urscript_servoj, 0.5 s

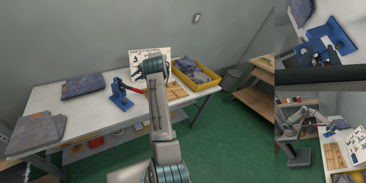R joints 11 54 -23 68 -111 -88 -28, 698 -80 207, 20 77 -61, -25 -57 -79, 34. Torso joints 529. Base. Head -18 43. Camera 2 125 745, 69 -22 -69, -31 -95 0
servoj([0.1855, 0.9379, -0.4041, 1.1863, -1.9407, -1.5313, -0.4931])
rq_move(176)
set_torso([0.529])
set_base([0.000, 0.000, 0.0000])
set_head([-0.3132, 0.7565])

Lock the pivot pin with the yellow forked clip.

servoj([0.1260, 0.8704, -0.5010, 1.3230, -2.0167, -1.2702, -0.7659])
rq_move(169)
set_base([0.000, 0.000, -0.0001])
